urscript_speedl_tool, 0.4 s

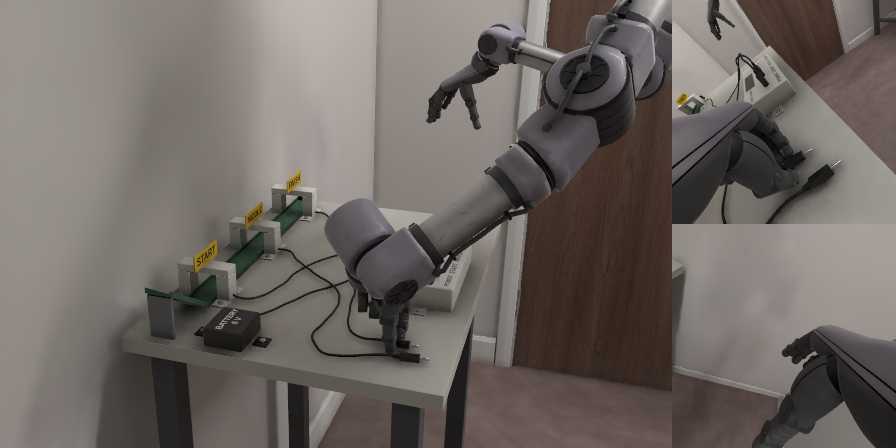R 278 423 1714, 0 100 0, -81 0 58, 96, tips 15 -12 123, 26 105 124, 5 106 125, -16 106 122, -40 102 103. L 83 541 920, 4 100 -2, -29 -1 -96, 16, tips 15 -31 125, 22 -62 125, 5 -61 125, -11 -40 66, -27 -37 60. Base. Camera 556, 0 37 93, 100 0 0

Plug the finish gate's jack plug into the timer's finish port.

speedl(in_tool([0.000, 0.000, 0.000, 0.00, 0.00, 0.00]), a=5) # right
rq_move(0) # right
set_thumb([0.000, 0.000, 0.000]) # right
set_index([0.000, 0.000, 0.000]) # right
set_middle([0.000, 0.000, 0.000]) # right
set_ring([0.000, 0.000, 0.000]) # right
set_little([0.000, 0.000, 0.000]) # right
speedl(in_tool([-0.002, -0.002, -0.001, 0.00, 0.00, 0.00]), a=5) # left
rq_move(255) # left
set_thumb([0.000, -0.012, -0.001]) # left
set_index([-0.001, 0.015, 0.000]) # left
set_middle([0.000, 0.018, 0.000]) # left
set_ring([0.000, 0.000, 0.000]) # left
set_little([0.000, 0.000, 0.000]) # left
set_base([0.000, 0.000, 0.000])
